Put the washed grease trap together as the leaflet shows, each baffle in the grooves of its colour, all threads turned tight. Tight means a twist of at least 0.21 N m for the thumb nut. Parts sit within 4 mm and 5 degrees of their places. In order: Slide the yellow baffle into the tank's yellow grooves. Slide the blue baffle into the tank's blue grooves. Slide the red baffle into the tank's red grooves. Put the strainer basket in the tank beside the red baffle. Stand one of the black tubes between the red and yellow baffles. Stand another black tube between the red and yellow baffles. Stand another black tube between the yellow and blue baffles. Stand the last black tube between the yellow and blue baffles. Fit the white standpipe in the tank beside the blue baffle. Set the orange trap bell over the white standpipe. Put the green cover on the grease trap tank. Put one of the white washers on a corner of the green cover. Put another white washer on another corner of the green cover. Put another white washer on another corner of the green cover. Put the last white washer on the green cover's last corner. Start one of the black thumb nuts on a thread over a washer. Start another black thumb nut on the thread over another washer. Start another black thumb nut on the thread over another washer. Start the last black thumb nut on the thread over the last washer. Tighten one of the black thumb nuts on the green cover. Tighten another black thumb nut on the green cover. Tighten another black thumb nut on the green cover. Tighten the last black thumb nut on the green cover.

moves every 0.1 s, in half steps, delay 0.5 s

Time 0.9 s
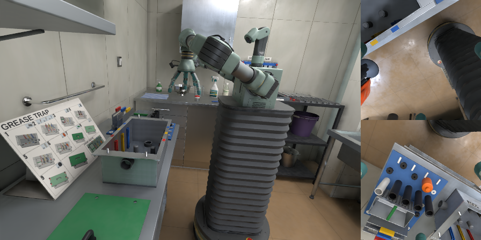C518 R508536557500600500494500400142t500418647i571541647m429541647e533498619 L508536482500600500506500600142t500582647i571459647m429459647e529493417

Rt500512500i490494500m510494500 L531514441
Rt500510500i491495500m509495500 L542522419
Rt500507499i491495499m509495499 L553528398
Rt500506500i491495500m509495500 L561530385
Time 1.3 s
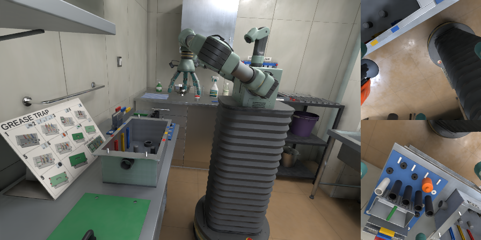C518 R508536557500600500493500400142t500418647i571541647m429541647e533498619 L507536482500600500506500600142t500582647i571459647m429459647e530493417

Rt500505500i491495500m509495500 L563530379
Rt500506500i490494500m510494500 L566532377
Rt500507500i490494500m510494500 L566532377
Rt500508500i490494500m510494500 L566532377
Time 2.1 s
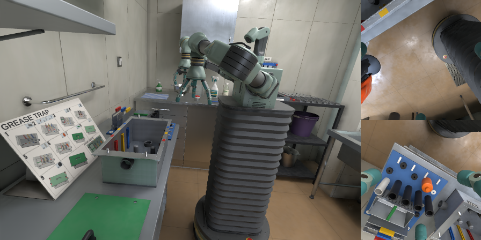C518 R508536557500600500493500400103t500437647i550529647m450529647e533498619 L519543457500600501506499600142t500582647i571459647m429459647e547500395

Rt500511500i489494500m511494500 L547522413
Rt500512500i489494500m511494500 L536516436
Rt500512500i495497500m505497500 L523508463
Rt500512500i495497500m505497500
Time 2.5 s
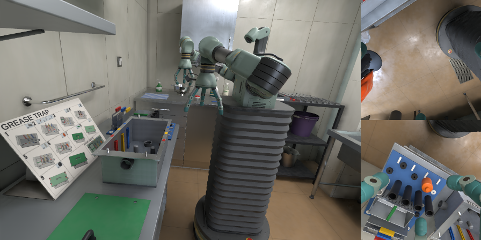C518 R508536557500600500493500400078t500447647i538522647m462522647e533498619 L528549438500600501506499600142t500582647i571459647m429459647e567508382

Rt500512500 L507498495
Rt500504499i493496498m507496498
Rt500512495i482490491m518490491
Rt500503499i497498499m503498499
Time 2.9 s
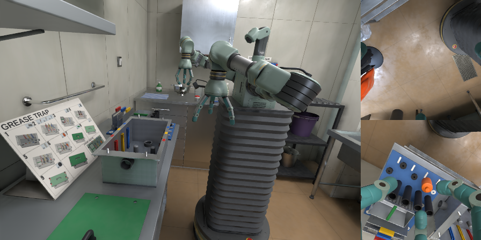C518 R508536557500600500493500400051t500459647i526515647m474515647e533498619 L536553423500600501506499600142t500582647i571459647m429459647e583516376

Rt500510497i492495496m508495496
Rt500498502i510506504m490506504
R504496502t500498502 L504496502
R505494505 L503494504
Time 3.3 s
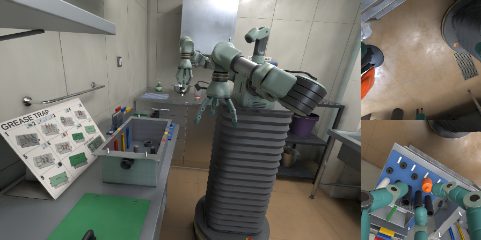C518 R508536557500600500493500400034t500473647i520512647m480512647e533498619 L537554421500600500506500600142t500582647i571459647m429459647e585518375

Rt500498501
hold
hold
L504496502
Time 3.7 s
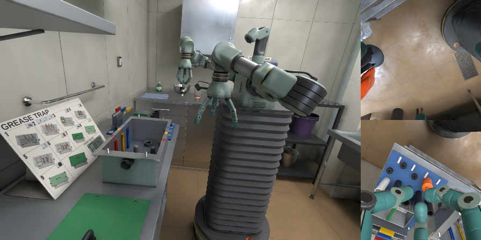C518 R508536557500600500493500400015t500480644i512507643m488507643e533498619 L537554421500600500506500600142t500582647i571459647m429459647e585518375

hold
hold
B501501501
B505507503
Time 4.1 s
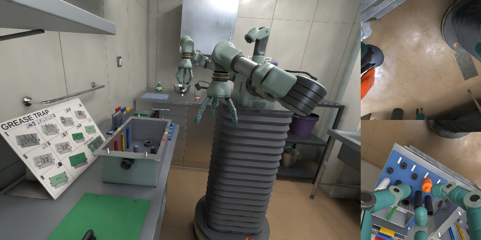C518 R509536557500600500493500400031t500476646i520512646m480512646e533497619 L537553421500600500506500600142t500582647i571459647m429459647e585518375

B512516507
B519527510
B526536514
R494500485 B531544518
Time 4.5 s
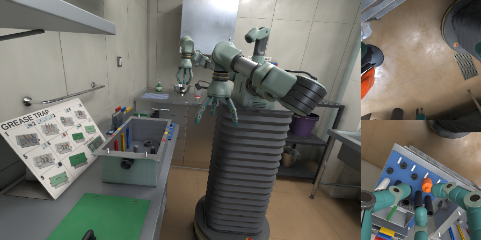C518 R509536557500600500493500400032t500476646i521512646m479512646e533497619 L537553421500600500506500600142t500582647i571459647m429459647e585518375

B535550521
B538554522
B539556522
B539556523
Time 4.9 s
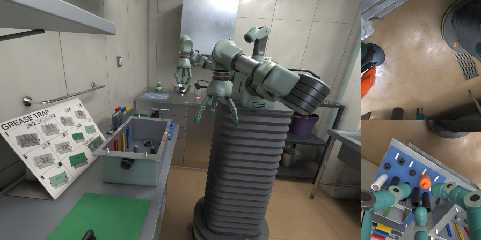C518 R504536552500600499495499400032t500476646i521512646m479512646e527497612 L536552416500600500504500600142t500582647i571459647m429459647e583518369

B538554522
B536550521
B532545518
B526538515
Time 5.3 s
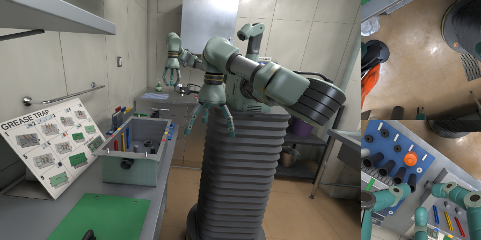C518 R486536524500600500501500400032t500476646i521512646m479512646e507497588 L525553391500600500499500600142t500582647i571459647m429459647e576518349

B520529512
B514519508
B507509504
hold
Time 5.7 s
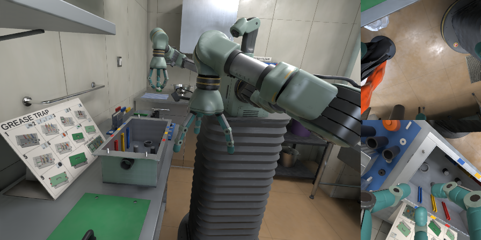C518 R470536494500600500507500400032t500476646i521512646m479512646e486497560 L517553363500600501492499600142t500582647i571459647m429459647e571518325

hold
hold
hold
hold
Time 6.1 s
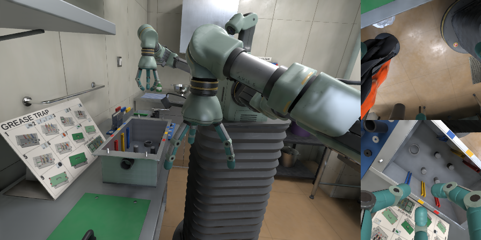C518 R461536476500600500511500401032t500476646i521512646m479512646e475497544 L513554347500600501489499599142t500582647i571459647m429459647e568518311

hold
hold
hold
hold
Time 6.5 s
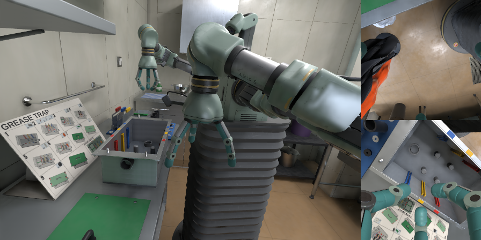C518 R461536478500600500511500401032t500476646i521512646m479512646e475497543 L513553349500600500489500599142t500582647i571459647m429459647e568518311

R496506520500496500500
R484516534500490502500
R466532560500480504500
R455544585501470506500
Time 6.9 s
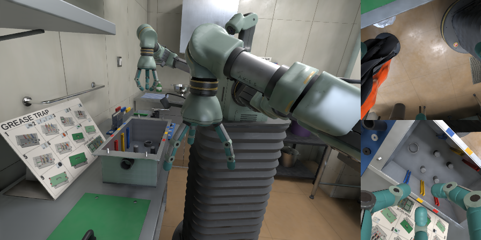C518 R460536476500600500511500401032t500476646i521512646m479512646e474497542 L512554347500600501489499599142t500582647i571459647m429459647e568518311

R447554602501460508500 L502498502
R446558610503454508500
R447556606503450508500
R449554601503448508500
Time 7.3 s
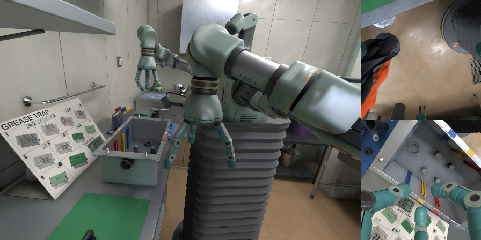C518 R460537478500600500512500401032t500476646i521512646m479512646e475498544 L513553348500600500489500599142t500582647i571459647m429459647e568518311

R452550595503448508500
R454548591505446511500
R457546587507446511500
R457546587507446511500
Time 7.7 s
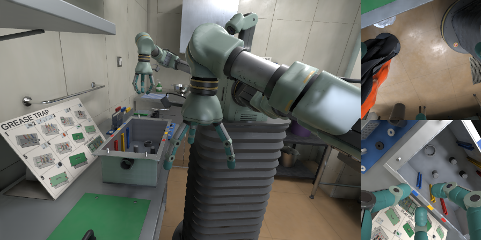C518 R452544491497600500530501405032t500476646i521512646m479512646e479502555 L513553348500600500489500599142t500582647i571459647m429459647e568518311

R457544585507448509500
R455544585507448509500
R455544585509448509500
R455546587509448509500
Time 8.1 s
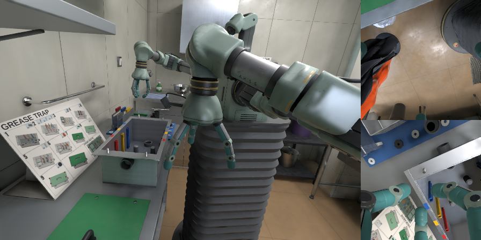C518 R444553506493600500554504416032t500476646i521512646m479512646e485506565 L513553347500600500489500599142t500582647i571459647m429459647e568518311

R455548589509448509500
R452550593509448509500
R448552598511448509500
R445556604511448509500
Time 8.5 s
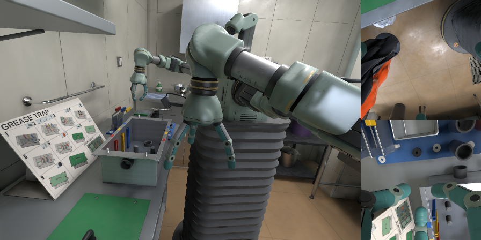C518 R437560519488599501575510435032t500476646i521512646m479512646e490509572 L513553348500600500489500599142t500582647i571459647m429459647e568518311

R445558606511454509500
R447556602509460509500
R457548583507470507500
R470536561505480505500
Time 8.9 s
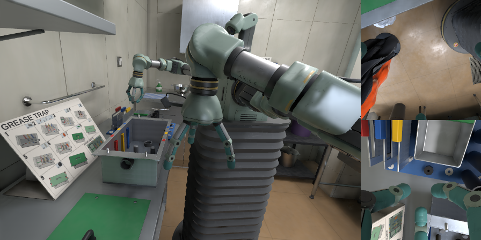C518 R430567532483599501589516458032t500476646i521512646m479512646e494513577 L513553348500600500489500599142t500582647i571459647m429459647e568518311

R484520534
R492510517502494502500
hold
hold
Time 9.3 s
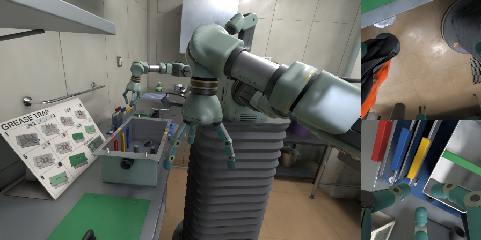C518 R421576548478598501596521483032t500476646i521512646m479512646e497517579 L513553348500600500489500599142t500582647i571459647m429459647e568518311

hold
hold
hold
hold
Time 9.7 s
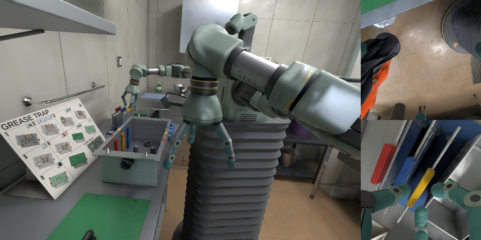C518 R417581555477597501597523492032t500476646i521512646m479512646e497520580 L513553348500600500489500599142t500582647i571459647m429459647e568518311

R502496498
R502496496
hold
hold
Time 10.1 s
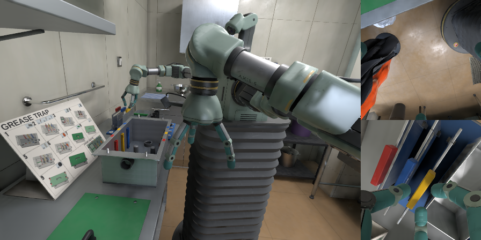C518 R417581556476597501597524492032t500476646i521512646m479512646e497520580 L513553348500600500489500599142t500582647i571459647m429459647e568518311

hold
hold
R502514500500500496500
R502530498501500494500
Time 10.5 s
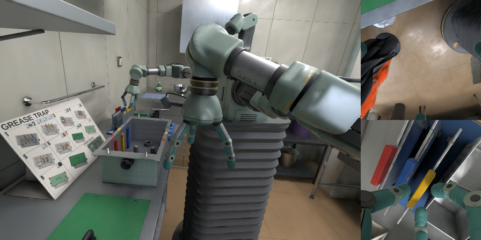C518 R417581555476597501597524492032t500476646i521512646m479512646e497520580 L513553348500600500489500599142t500582647i571459647m429459647e568518311

R504540499
R504536499
R502522498500502498500
hold
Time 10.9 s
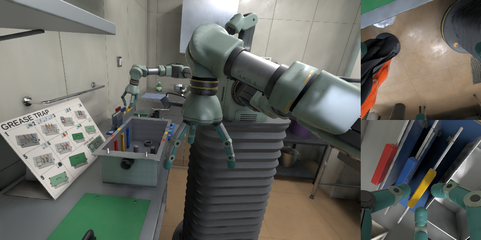C518 R417581555476597501597524492032t500476646i521512646m479512646e497520580 L513553348500600500489500599142t500582647i571459647m429459647e568518311

R502502500
hold
hold
hold
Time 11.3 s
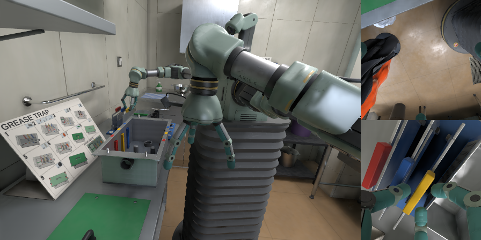C518 R417586555479598502597521492032t500476646i521512646m479512646e495522579 L513553348500600500489500599142t500582647i571459647m429459647e568518311

Rt500504500i497498500m503498500
R502500500
Rt500504500i497498500m503498500
Rt500504500i496498500m504498500
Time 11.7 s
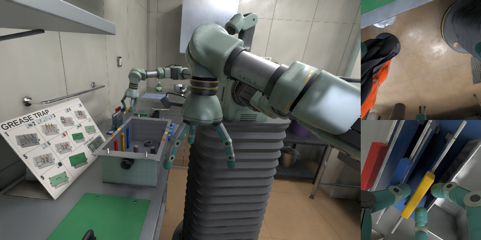C518 R417588555479598502597521492032t500476646i521512646m479512646e495523578 L513553348500600500489500599142t500582647i571459647m429459647e568518311

Rt500504500
Rt500504500i496498500m504498500
Rt500500501i496498500m504498500
Rt500499500i496497500m504497500
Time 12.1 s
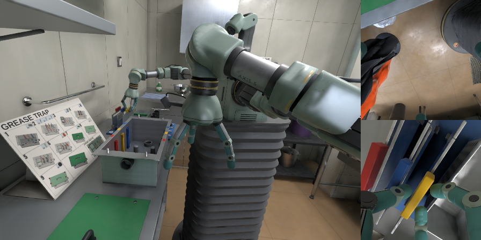C518 R417588555479598502597521492027t500479646i519511646m481511646e495523578 L513553348500600500489500599142t500582647i571459647m429459647e568518311

Ri496497500m504497500
Ri496497500m504497500
Ri496497500m505497500
Ri495497500m505497500
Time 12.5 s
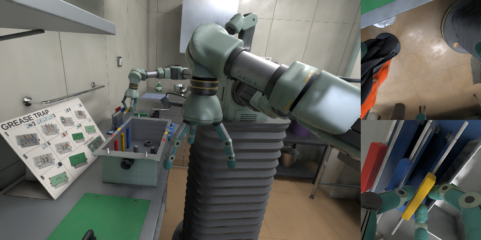C518 R417588555479598502597521492020t500483647i515509646m485509646e495523578 L513553348500600500489500599142t500582647i571459647m429459647e568518311

Ri495496499m505496499
Ri494496499m506496499
Rt500508497i492494495m508494495
R504494500t500521489i478486482m522486482
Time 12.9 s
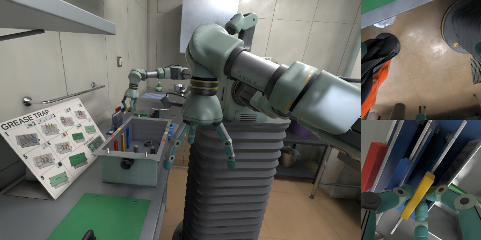C518 R417588555479598502597521492015t500481647i511507647m489507647e495523578 L513553348500600500489500599142t500582647i571459647m429459647e568518311

R504478500t500532480i467480466m533480466
R502456500t500534477i465479462m535479462
R502432500
R502416496502498502500t500533478i466478463m534478463
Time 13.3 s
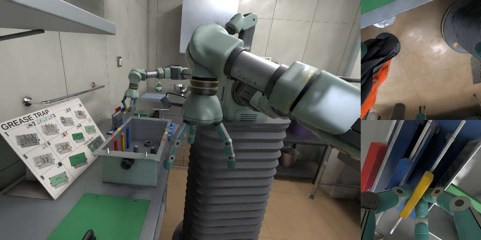C518 R417588555479598502597521492010t500479647i507505647m493505648e495523578 L513553348500600500489500599142t500582647i571459647m429459647e568518311

R508402487502496502500
R515392476502490502500
R527384457502482498500t500530480
R538376440504472497500
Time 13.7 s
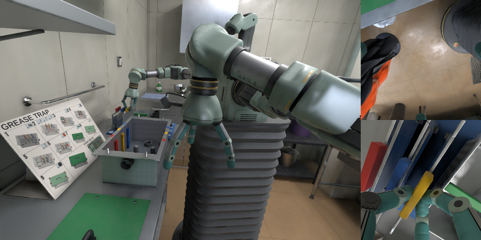C518 R417586555480598502598520492005t500482646i505505646m495505646e495522578 L513553348500600500489500599142t500582647i571459647m429459647e568518311

R546378421505464495500
R552386406505458495500
R555406394505454493500
R555428384505450493500
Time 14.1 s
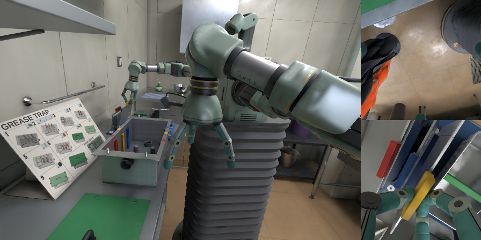C518 R418574553480598502598520493004t500484645i505505646m496505646e495516578 L513553348500600500489500599142t500582647i571459647m429459647e568518311

R553450380505448493500
R549466377505446493500
R549478377505446493500
R547488377503446494500
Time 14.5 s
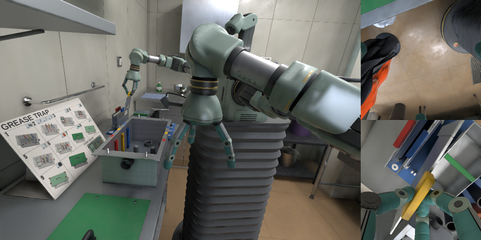C518 R423556543482598501598518510004t500484645i505505646m496505646e495507577 L513553348500600500489500599142t500582647i571459647m429459647e568518311

R549494379503448494500
R549500379501448494500e459482439
R549500379501446494500
R551502377501446494500
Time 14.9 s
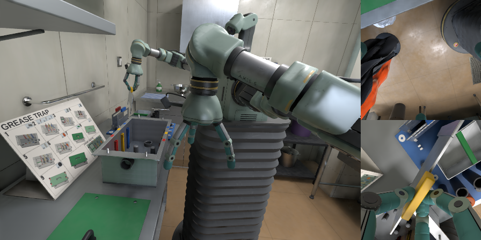C518 R431547525485599499592514536004t500484645i505505646m496505646e492500571 L513553348500600500489500599142t500582647i571459647m429459647e568518311

R554500374501446494500
R558500370501448494500
R563500367499448496500
R567500363499450496500
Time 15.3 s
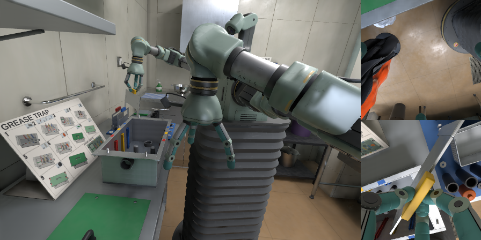C518 R438546506489599498579510560004t500484645i505505646m496505646e486497563 L513553348500600500489500599142t500582647i571459647m429459647e568518311

R567504365499456496500
R564506373499462496500
R553508396498472498500
R540506422498480500500
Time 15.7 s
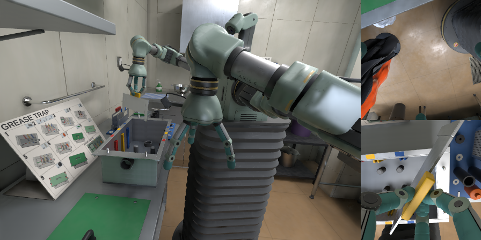C518 R445546487493600496559507580004t500484645i505505646m496505646e480494552 L513553348500600500489500599142t500582647i571459647m429459647e568518311

R526504455
hold
hold
R504496500498500500500
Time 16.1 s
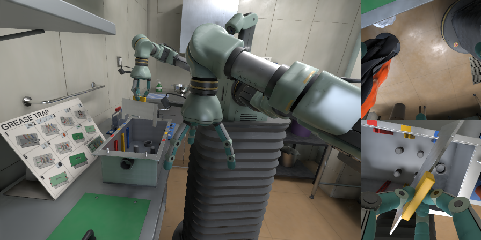C518 R455547466497600495538506592004t500484645i505505646m496505646e474493537 L513553347500600500489500599142t500582647i571459647m429459647e568518311

hold
hold
R502508500504500497500
R502520500511500493500
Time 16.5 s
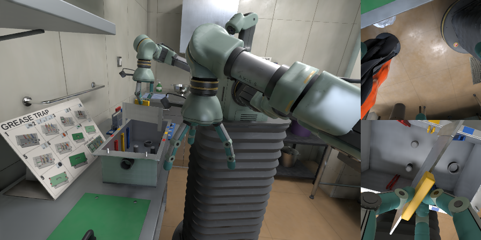C518 R459549455497600494530506595004t500484645i505505646m496505646e471494528 L513553347500600500489500599142t500582647i571459647m429459647e568518311

R502530500511494493500
R502532500508484497500
R502528502504470499500
R501522504500460500500
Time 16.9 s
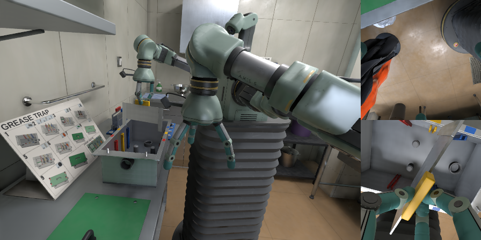C518 R460549455497600494530507595004t500484645i505505646m496505646e471494528 L513553347500600500489500599142t500582647i571459647m429459647e568518311

R501520504500464500500
R501520504498472500500
R502522502500484500500
R502528502
